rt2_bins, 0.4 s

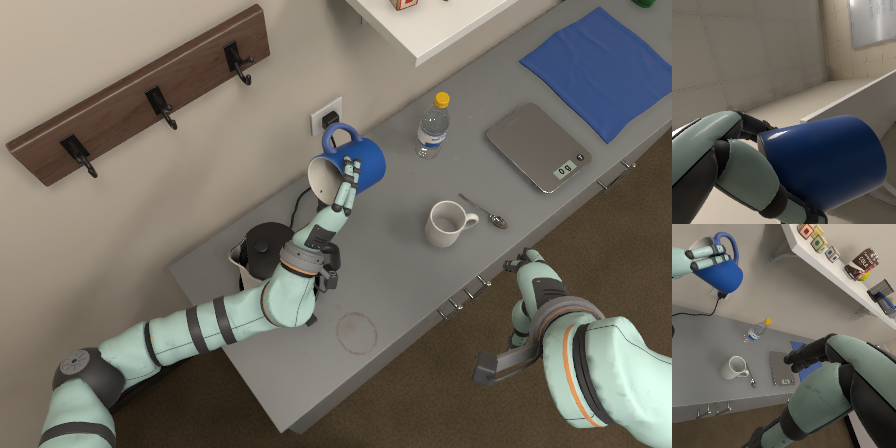R 408 -186 576, 0 0 -100, 100 0 0, 81, tips 13 -10 103, 18 89 104, 3 90 105. L 605 43 469, 100 3 -3, -4 52 -85, 74, tips 13 3 105, 19 -85 105, 4 -81 106. Camera 229 -3 1177, 39 5 -92, 13 -99 0

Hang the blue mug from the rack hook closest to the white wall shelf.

0 128 128 128 128 128 128 0 128 128 128 128 128 128 128 128 128 148 161 169 83 95 151 70 128 128 128 128 128 128 128 128 128
